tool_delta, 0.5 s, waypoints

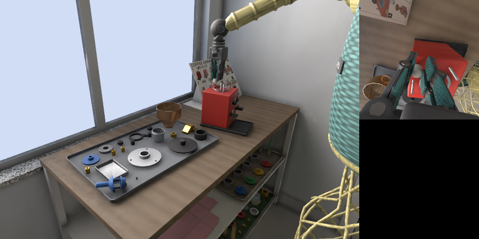R 196 311 1214, 2 100 -1, 78 -2 -63, 20. Base. Camera 1327, 0 42 91, 100 -1 0

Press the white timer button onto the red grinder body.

R500499513500501500491 B500500500
